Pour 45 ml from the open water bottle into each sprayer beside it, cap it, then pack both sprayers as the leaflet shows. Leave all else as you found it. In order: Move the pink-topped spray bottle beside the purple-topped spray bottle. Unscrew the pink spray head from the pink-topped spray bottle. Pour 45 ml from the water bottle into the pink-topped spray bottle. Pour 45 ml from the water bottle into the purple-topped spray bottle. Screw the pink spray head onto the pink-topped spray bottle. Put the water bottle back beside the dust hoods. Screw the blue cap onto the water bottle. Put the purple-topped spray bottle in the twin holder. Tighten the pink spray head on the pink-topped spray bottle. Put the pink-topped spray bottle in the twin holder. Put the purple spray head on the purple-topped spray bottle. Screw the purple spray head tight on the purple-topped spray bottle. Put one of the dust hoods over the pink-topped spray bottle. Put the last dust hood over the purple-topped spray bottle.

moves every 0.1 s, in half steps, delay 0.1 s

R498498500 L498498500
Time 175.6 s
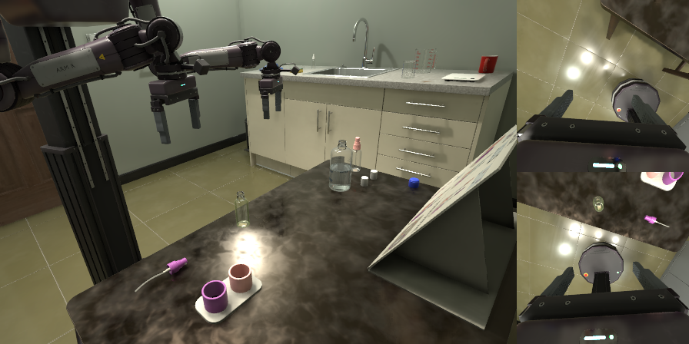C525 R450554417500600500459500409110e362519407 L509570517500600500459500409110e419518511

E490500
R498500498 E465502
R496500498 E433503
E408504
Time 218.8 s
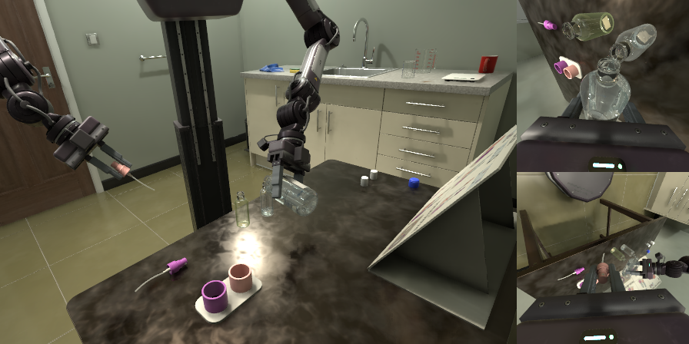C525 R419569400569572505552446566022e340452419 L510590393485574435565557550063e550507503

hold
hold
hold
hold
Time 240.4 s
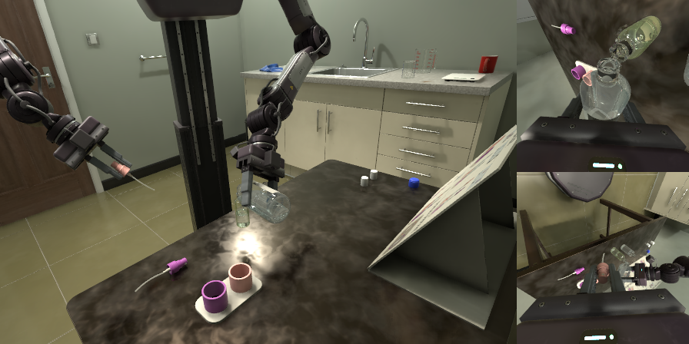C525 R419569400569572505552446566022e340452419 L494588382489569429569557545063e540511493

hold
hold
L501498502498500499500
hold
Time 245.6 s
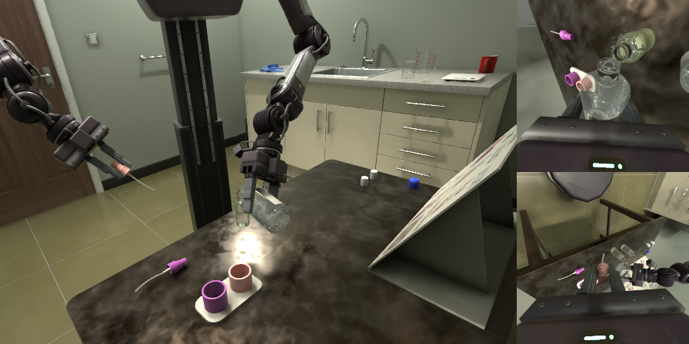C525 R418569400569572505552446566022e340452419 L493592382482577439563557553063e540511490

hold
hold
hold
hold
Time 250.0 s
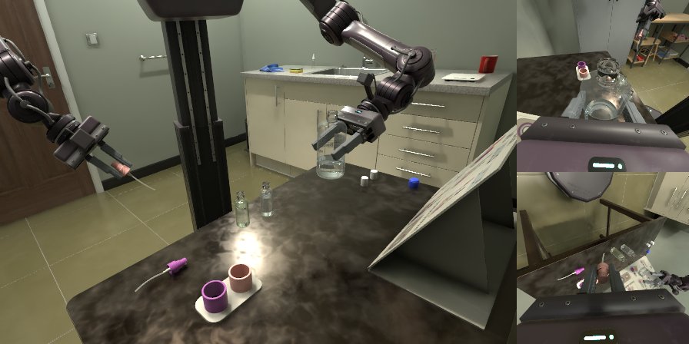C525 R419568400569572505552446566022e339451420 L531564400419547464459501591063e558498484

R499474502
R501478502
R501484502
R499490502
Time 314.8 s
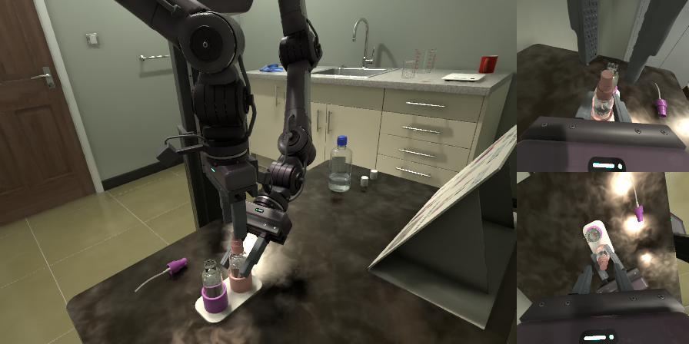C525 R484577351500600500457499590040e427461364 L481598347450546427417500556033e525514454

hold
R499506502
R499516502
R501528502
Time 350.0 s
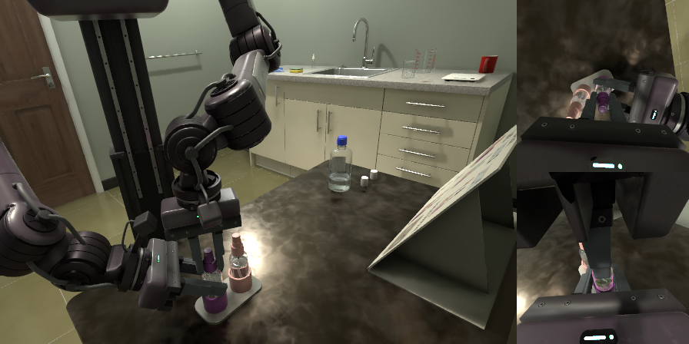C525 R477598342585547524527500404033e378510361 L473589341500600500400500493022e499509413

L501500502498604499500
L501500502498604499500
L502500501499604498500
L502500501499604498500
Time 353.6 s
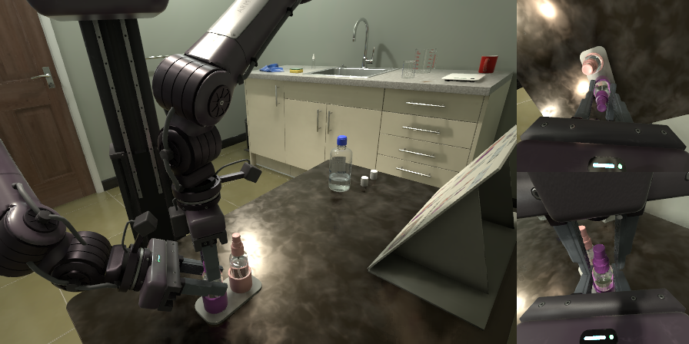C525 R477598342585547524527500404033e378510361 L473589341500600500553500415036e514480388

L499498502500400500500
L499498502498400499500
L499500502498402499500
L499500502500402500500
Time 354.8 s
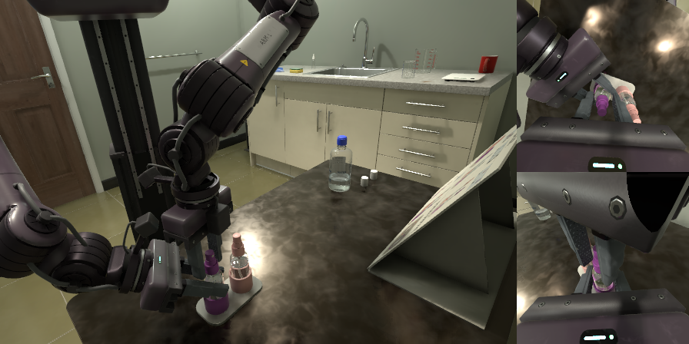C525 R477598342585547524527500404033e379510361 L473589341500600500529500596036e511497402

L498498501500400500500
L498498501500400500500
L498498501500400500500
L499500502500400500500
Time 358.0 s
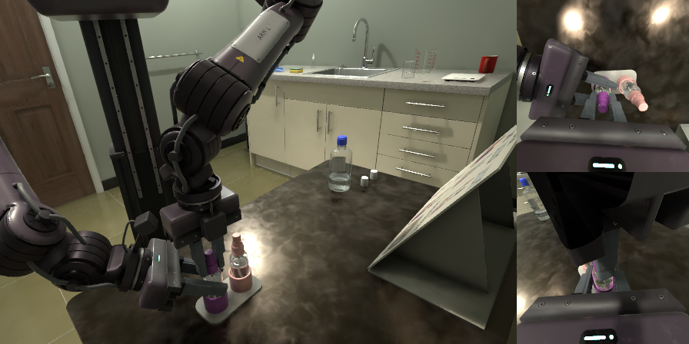C525 R477598342585547524527501404033e379510361 L473590341500600500590500544022e514490396

L500498500498606499500
L500498500498606499500
L500498500498604499500
L498498499498606499500
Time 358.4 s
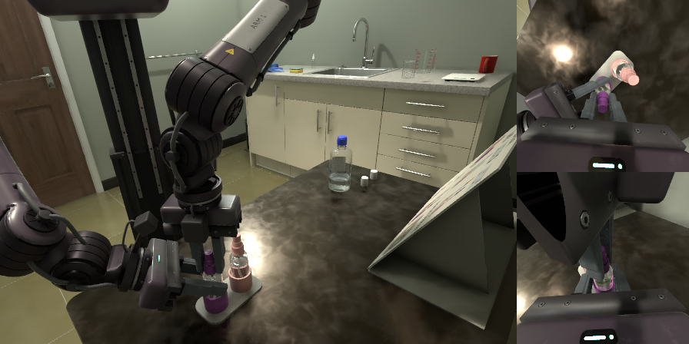C525 R477598342585547523526500404033e378511361 L473590341500600500595500467022e515484391

L498500499500608500500
L499500502500608500500
L501500502499608498500
L501500502499584498500
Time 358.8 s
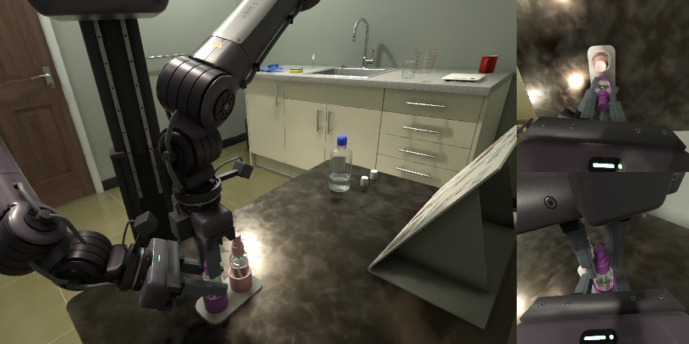C525 R477598342585547523526501403033e378511362 L473590341499600500543500410022e514477386

L502500501499540498500
hold
hold
R497498503500496500515 L502500501500504500516
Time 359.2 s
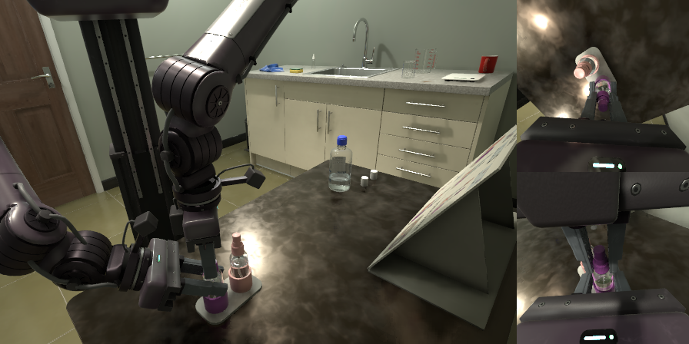C525 R477598342586547523525501403033e378511362 L473590341500600500518500402021e514476385

hold
hold
R499496504498496499500
hold
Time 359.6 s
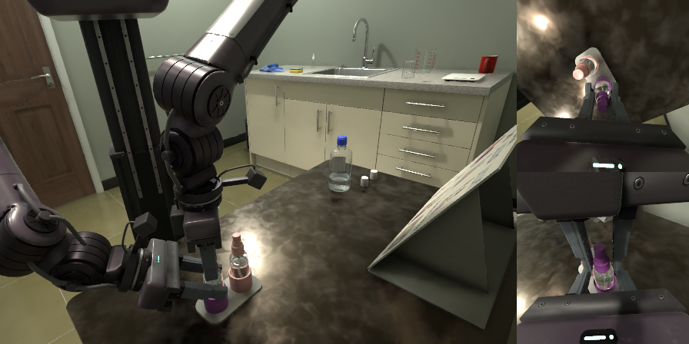C525 R477598342585547524526501404048e379510361 L473590340499600500516500401038e514476385

hold
R498496501 L497496503
R490492499 L499488504
R482488497 L501476504
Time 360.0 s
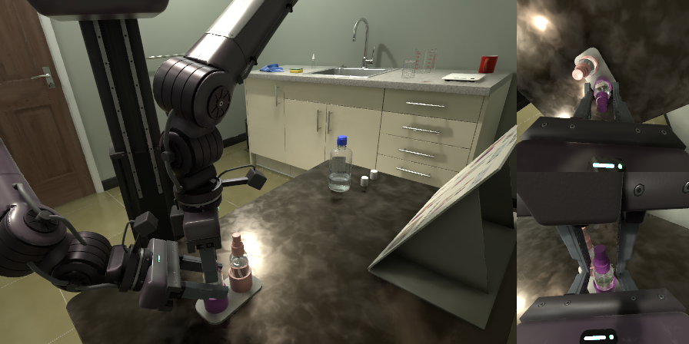C525 R477598342585547524527500404048e377510361 L473590341500600500516500401038e514475385

R466480495 L506460508500498500500
R451472490 L516448517500494500500
R438466485 L536444535500492500500
R433462486 L556448551500488500500
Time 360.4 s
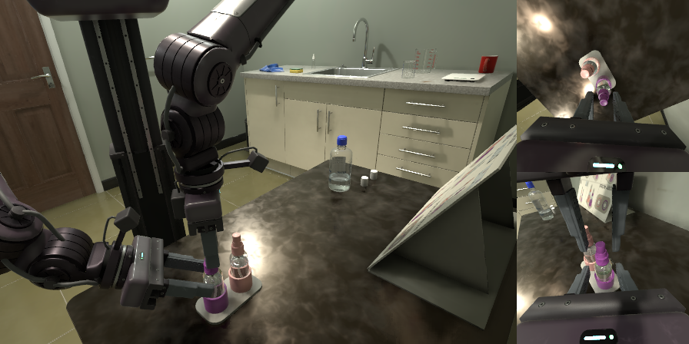C525 R468593339585547524527500404048e364511362 L476580343500600500519500402038e523469389

R437462487 L577456567500484500500
R447468487 L588466579500482500500e572462578
R465478490 L592472580500480500500
R478486496 L592476580500480500500
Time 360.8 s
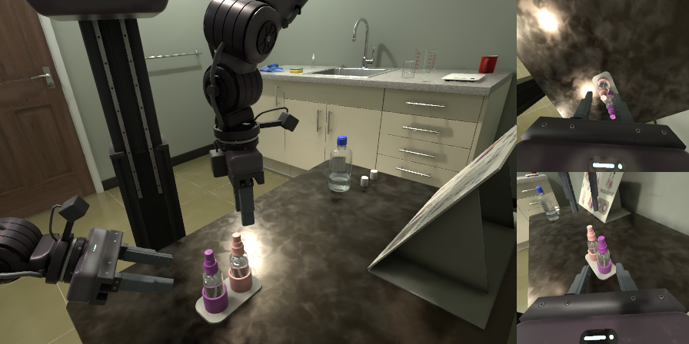C525 R456586336585547524527500404048e352509363 L493571358500600499531499405038e539461406

R490492499 L593484582502480501500
L593492582502482501500
L591496584500482500500
L591498584501480498500
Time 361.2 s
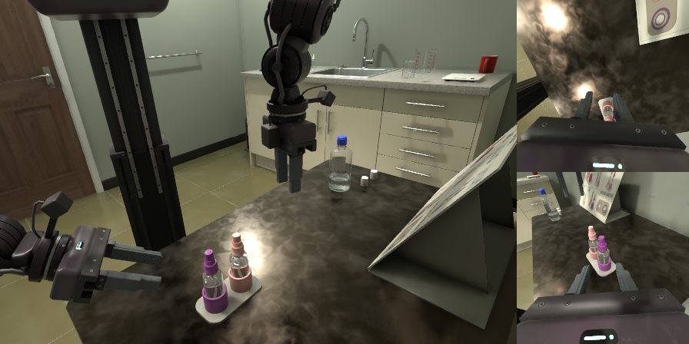C525 R454585335585547524527500404048e351509363 L514569376500600500544500410038e547455431

L593498582501480498500
L593498582500480500500
L591500582500480500500
L591500582500480500500
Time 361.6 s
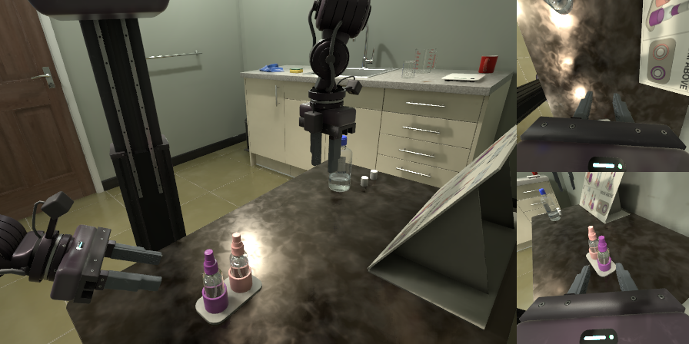C525 R454585336585547524527500404048e351509363 L535568394500600500558500418038e547451453

L591500582500480500500
L591502582500480500500
L590510579501480498500
L588520579501480498500
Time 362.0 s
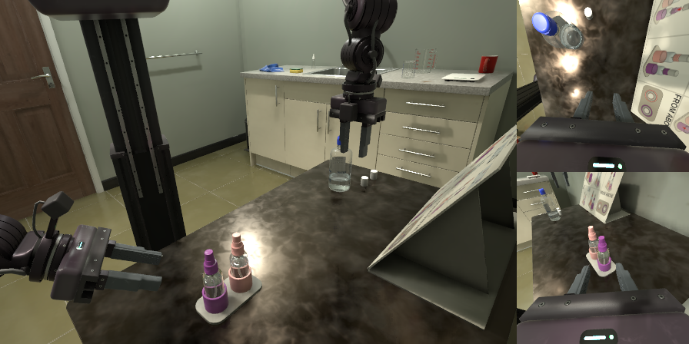C525 R454585336585547524527500404048e351509363 L556569412500600500570500428038e544447465

L588528579500482500500
L586536578500482500500
L580542577501482498500
L573546579501484498500
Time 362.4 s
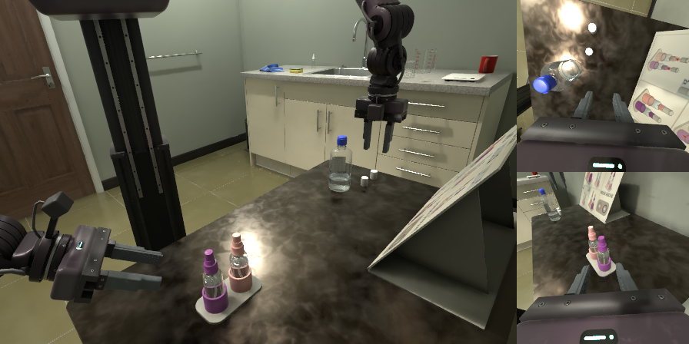C525 R454585336585547524527500404048e351509363 L575577429500600500579500439038e545449464

L556554580501488498500
L536562581501492498500
L514566575
L500562566
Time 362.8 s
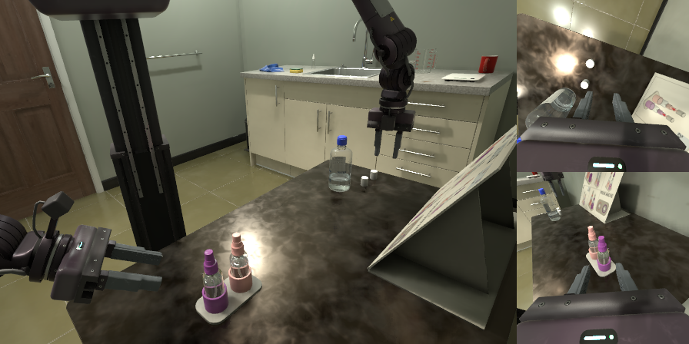C525 R454585335585547524527500404048e351509363 L587590446500600500584500446038e546457457

L495544546
L494526528
L496512513
hold
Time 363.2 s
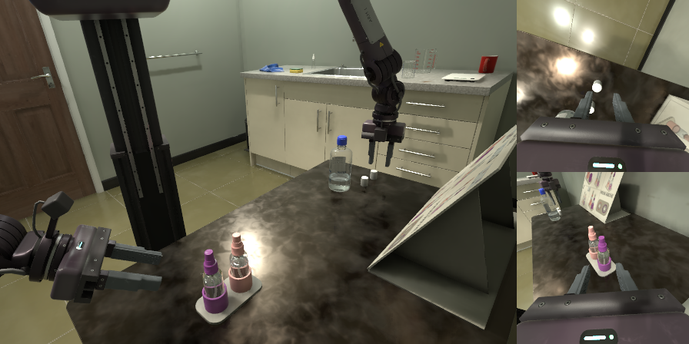C525 R454585336585547524527500404048e351509363 L587599455500600500584500445038e544464455

hold
hold
hold
hold
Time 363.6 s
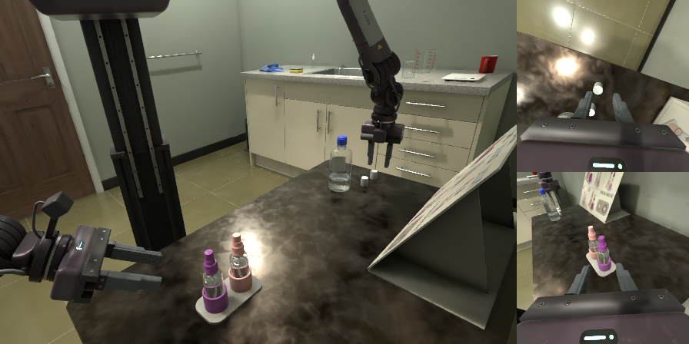C525 R454585335585547524527500404048e351509363 L587599455500600500584500445038e544464455

R496500501 L496496499
hold
hold
hold
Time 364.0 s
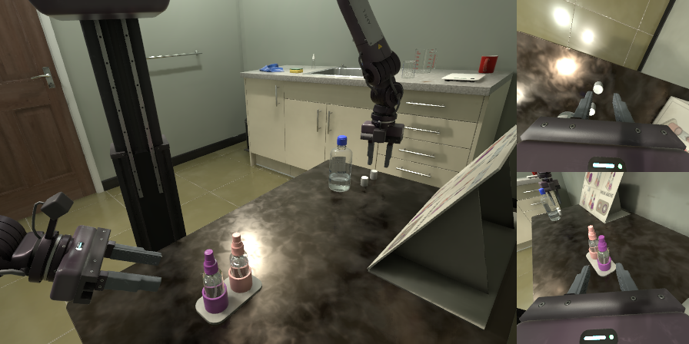C525 R454585336585547524527500404048e351509363 L586599455500600500584500445038e544464455

L495502505500498500504
L491508510
L490518512498498501500
L491530510
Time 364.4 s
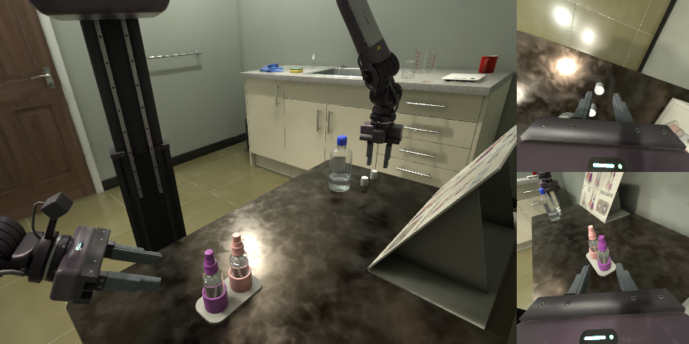C525 R454585335585547524527500404048e351509363 L586601456500600500584500446042e544466455

L494534507500498500500
L495532503
L498520501
L498510501
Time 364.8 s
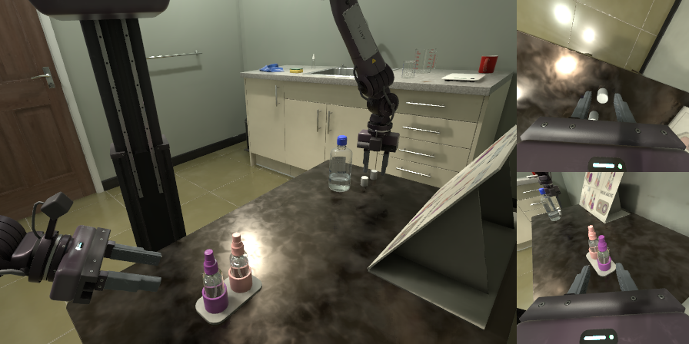C525 R454585335585547524527500404048e351509363 L585608457499600500585500447042e541474452

hold
hold
L498498499
hold
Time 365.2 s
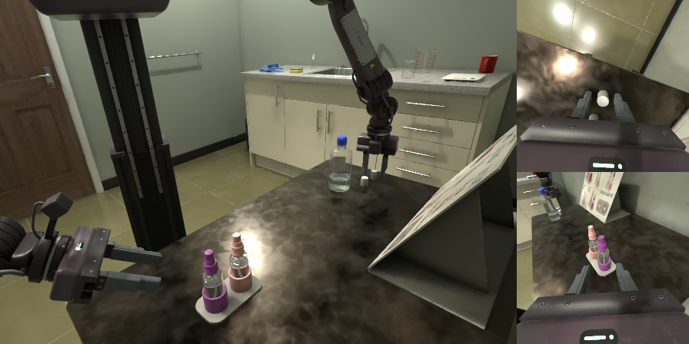C525 R454585335585547524527500404048e351509363 L585609457500600500585500447042e541475452

hold
hold
L498496501500500500470
hold
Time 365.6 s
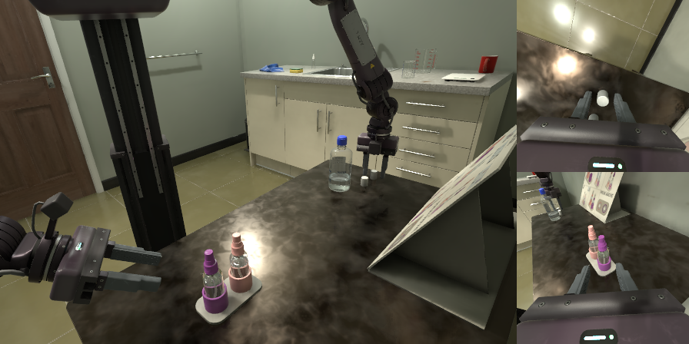C525 R454585335585547524527500404048e351509363 L585609457500600500585500447042e541475452

hold
hold
hold
hold
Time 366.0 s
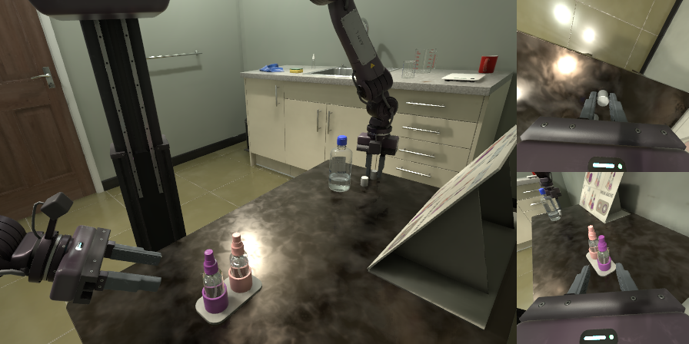C525 R454585335585547524527500404048e351509363 L585609457499600500585500447020e541475452

hold
hold
L498494501
L498486499
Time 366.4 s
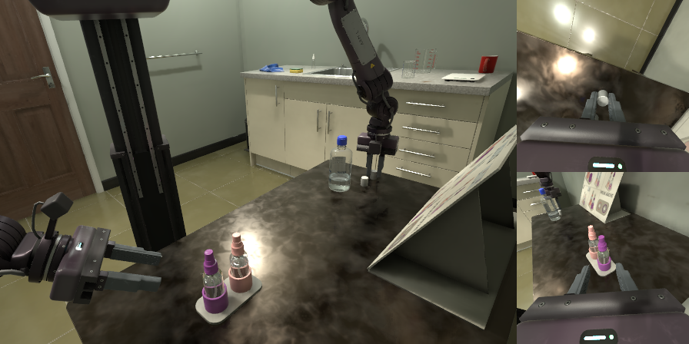C525 R454585335585547524527500404048e351509363 L585609457499600500585500447020e541474452

L499468496501500498500
L500448485
L500430471
L497414451
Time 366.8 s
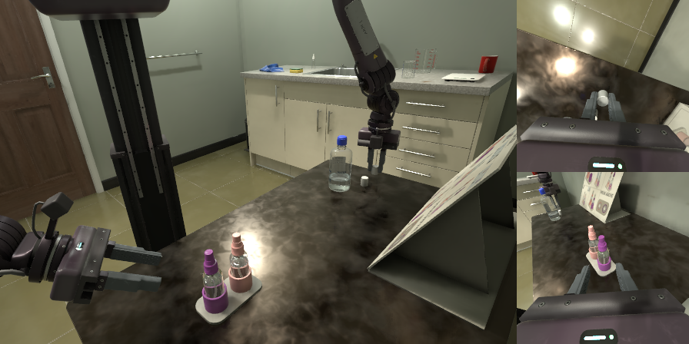C525 R454585335585547524527500404048e351509363 L585601455501600500585499447020e545462455

L487410434
L475420425
L454440419
L432462417
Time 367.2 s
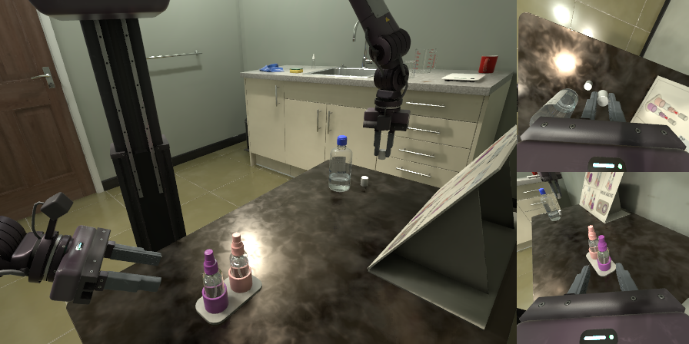C525 R454585335585547524527500404048e351509363 L582583440501600500585499447020e545450464

L416478414500502500500
L406486413
L400490414
L399492416
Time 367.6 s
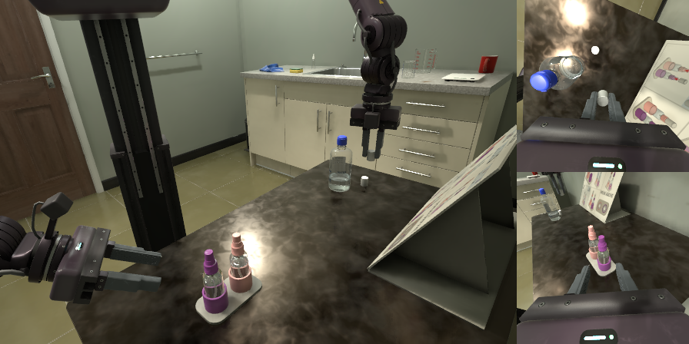C525 R454585335585547524527500404048e351509363 L563579421501600500584499446020e545449463

L399492416e513512452
L399492416
L401490414
L398492418
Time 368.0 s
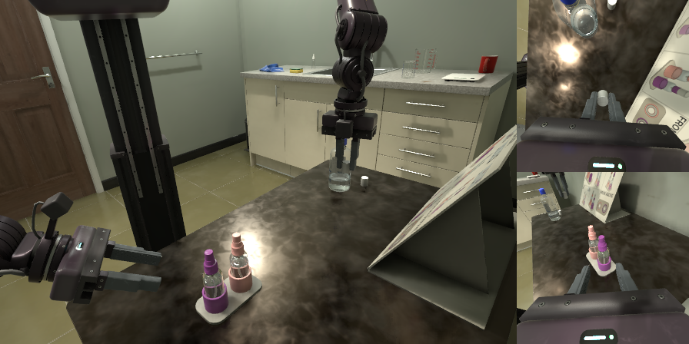C525 R454585335585547524527500404048e351509363 L541577402501600500585499447020e547453451

L399492416
L399492416
L399492416
L399492416e480528393
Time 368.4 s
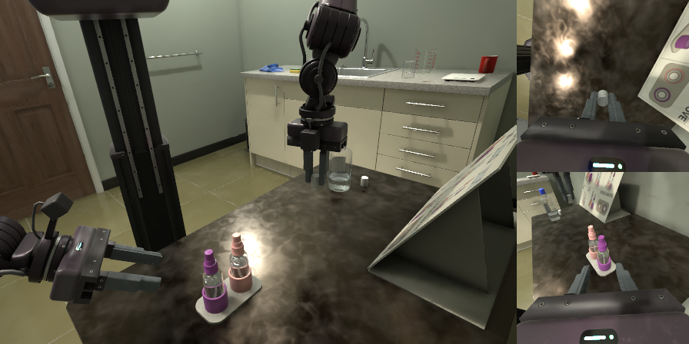C525 R454585335585547524527500404048e351509363 L520576383500600500585500447020e547460432

L399492416
L399490416
L404494419
R498498501 L411498425
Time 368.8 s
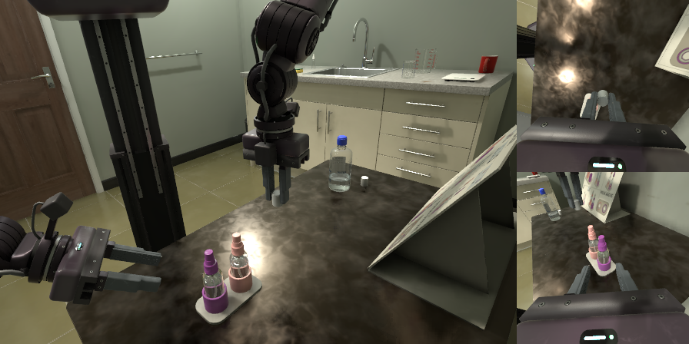C525 R454585335585547524527500404048e351509363 L498574364500600500585500447020e538466409

L426502440
L447508458
L471512477
L488510492
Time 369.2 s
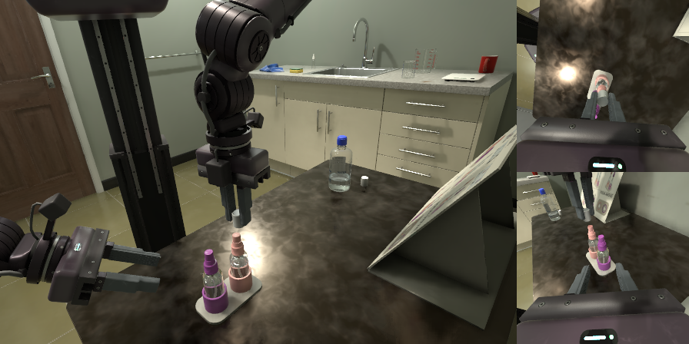C525 R453585335585547524527500404048e351509363 L483576352501600500584500447020e529470397

L498508499
hold
hold
hold
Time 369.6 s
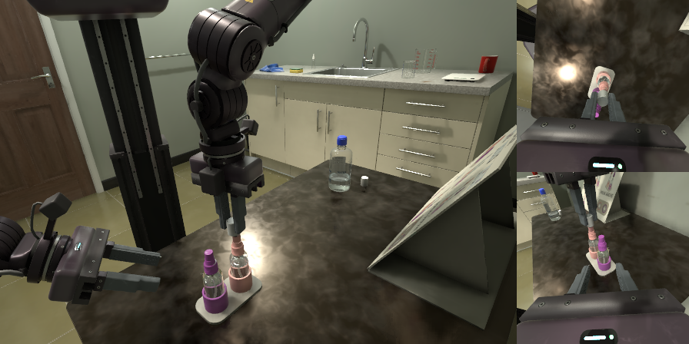C525 R453585335585547524527500404048e351509363 L483577351500600500585500447020e529471396

hold
hold
L501498504
hold
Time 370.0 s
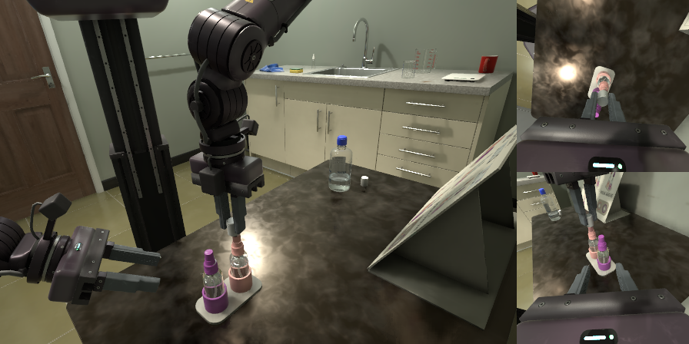C525 R453585335585547524527500404048e351509363 L483577351500600500585500447020e529471397

hold
L499500502
hold
hold
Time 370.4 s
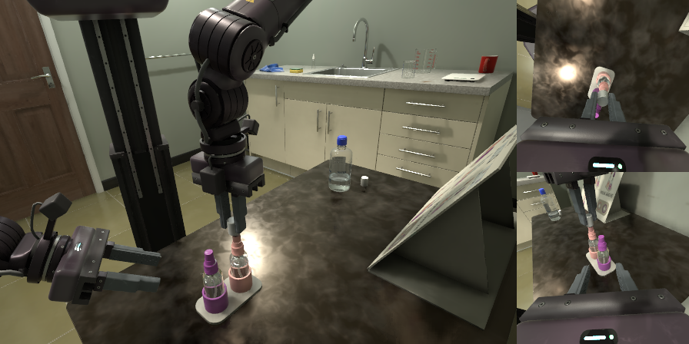C525 R453585335585547524527500404048e351509363 L483577351501600500585500447020e529471397

L501500502
L503504503
L503508503
L503512503502500501500
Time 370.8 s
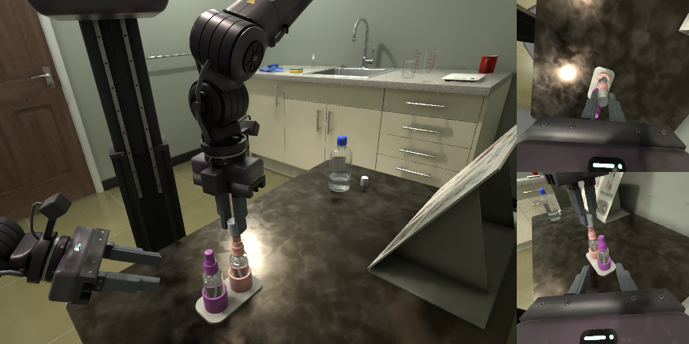C525 R453585335585547524527500404048e351509363 L483578351501600500584500447020e529471397

L500510500507500496500
L498508499513500491500
L497506497518500488500
L497506497518500488500
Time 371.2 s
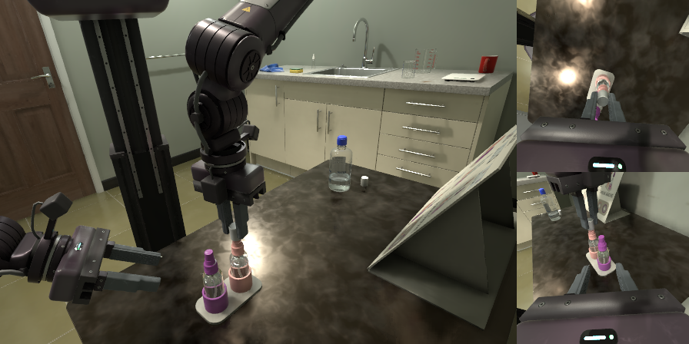C525 R454585335585547524527500404048e351509363 L484581351504600507584500446020e523473391

L498504499510500493500
L499504504505500497500
L502502507
hold
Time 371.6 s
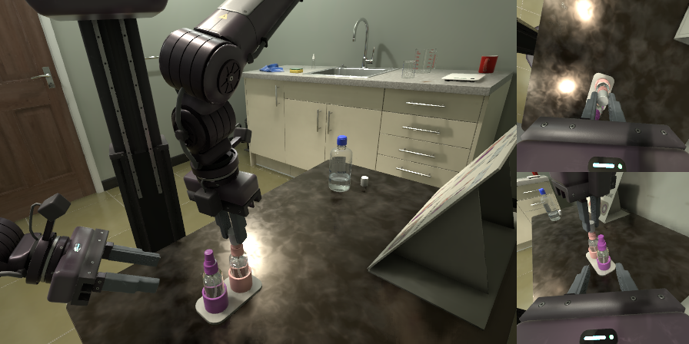C525 R453585335585547524527500404048e351509363 L483582351509598515584500447020e518474387

L503500505
L503500505496500501500
L503502505491500504500
L501502504487500509500
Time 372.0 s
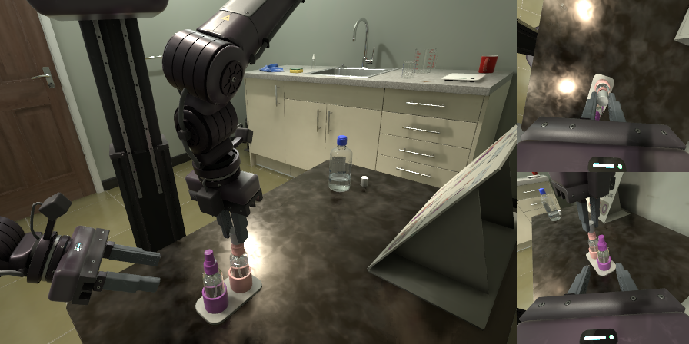C525 R453585335585547524527500404048e351509363 L484582351508599512584500446020e521474390

L501502502487500511500
L499500502487500509500
L498500501488498507500
L498500499490498506500
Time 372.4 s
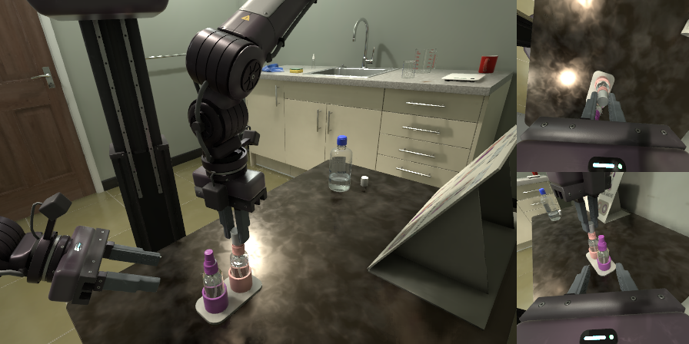C525 R454585335585547524527500404048e351509363 L484582352502600503585500447020e527473396

hold
hold
hold
L499500502
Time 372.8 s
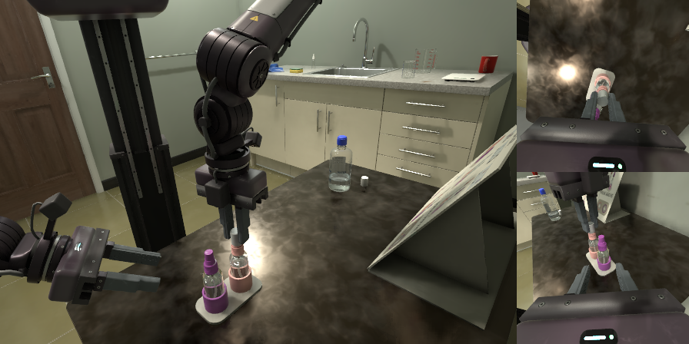C525 R453585335585547524527500404048e351509363 L484583351500600500585500447020e528473397

L499502502
L499504504
L499506502
L499504502
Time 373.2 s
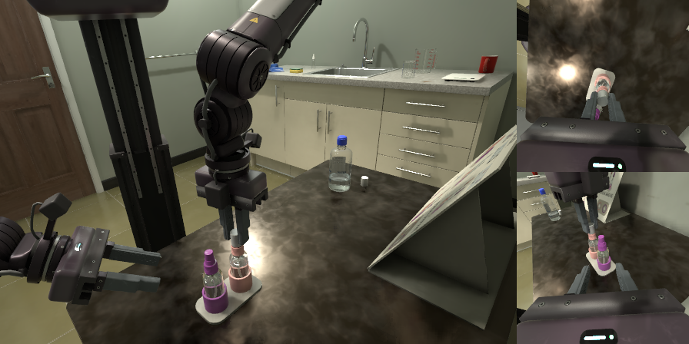C525 R453585335585547524527500404048e351509363 L484584351500600500585500447020e527474397

L499502502
hold
hold
L499502502500502500522
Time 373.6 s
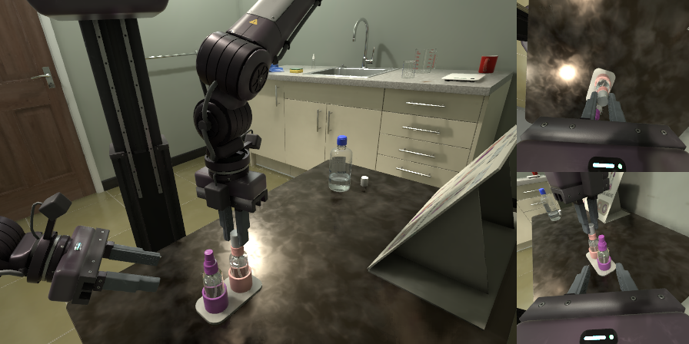C525 R453585335585547524527500404048e351509363 L484584351500600500585500447020e527474397

hold
L501502502500500500500
hold
hold
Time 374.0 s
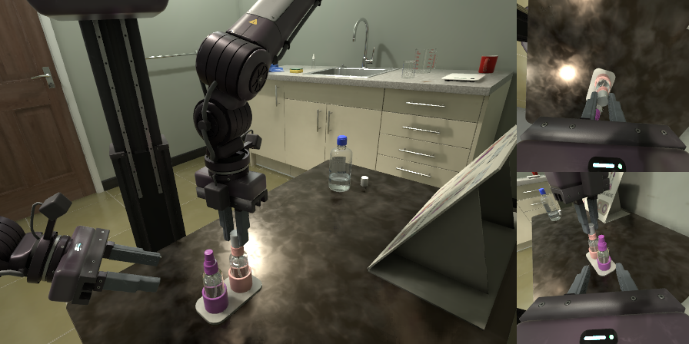C525 R453585335585547524527500404048e351509363 L484584351500600500585500447028e527474397

hold
hold
hold
L499494502
